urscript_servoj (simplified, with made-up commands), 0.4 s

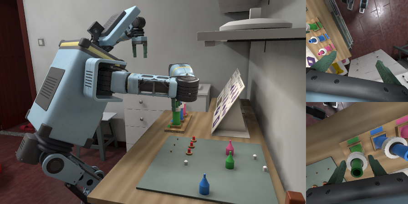R joints 110 51 -76 114 86 -98 124, 473 -240 126, 0 0 -100, 89 46 0, 61. L joints 146 24 -76 84 113 -115 68, 484 120 403, 0 0 -100, 0 100 0, 110. Torso joints 355. Base. Camera -384 -1179 476, 58 78 -24, 80 -60 -3
right: servoj([1.9274, 0.8987, -1.3237, 1.9916, 1.5092, -1.7080, 2.1684])
right: rq_move(113)
left: servoj([2.5534, 0.4210, -1.3288, 1.4604, 1.9678, -2.0130, 1.1836])
left: rq_move(0)
set_torso([0.355])
set_base([0.000, 0.000, 0.0000])

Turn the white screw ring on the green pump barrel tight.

right: servoj([1.9326, 0.8991, -1.3347, 1.9882, 1.5134, -1.7013, 1.3204])
left: servoj([2.5509, 0.4216, -1.3299, 1.4623, 1.9670, -2.0112, 1.1838])
set_torso([0.356])
set_base([0.000, 0.000, -0.0005])
